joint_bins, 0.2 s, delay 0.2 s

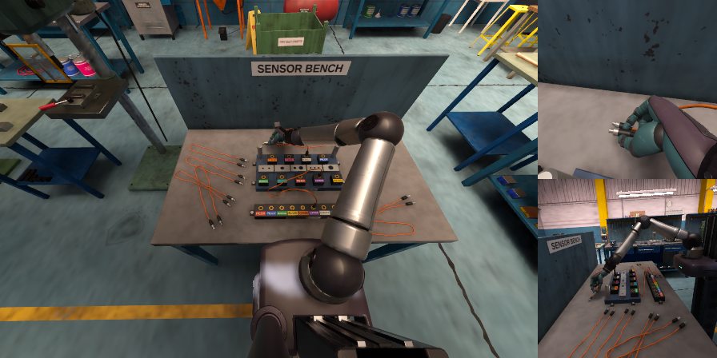R joints 23 67 40 83 34 0 -33, 700 144 57, 4 60 -80, 100 -9 -2, 1, tips 15 36 124, 15 61 125, 6 45 64, -10 43 56, -22 42 51. Torso joints 751. Base. Head 0 57. Camera 13 152 763, 54 0 -84, 0 -100 0

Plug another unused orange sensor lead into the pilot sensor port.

77 110 60 121 112 162 186 0 129 131 127 128 126 127 128 128 128 128 128 128 128 128 128 128 128 128 128 128 128
